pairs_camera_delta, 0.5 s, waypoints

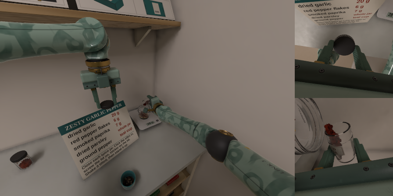R 15 12 759, -39 -37 85, -19 -87 -46, 43. L -150 18 394, 0 88 48, 88 -23 42, 46. Base. Camera 508, 0 -88 -48

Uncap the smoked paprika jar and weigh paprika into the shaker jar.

R: position x=-8 y=-4 z=-5 rotation rx=+5.4 ry=+4.9 rz=-11.3 grip=-9 | L: position x=+0 y=+0 z=+0 grip=-10 | base forward=+0 left=+0 turn_left=+0.0
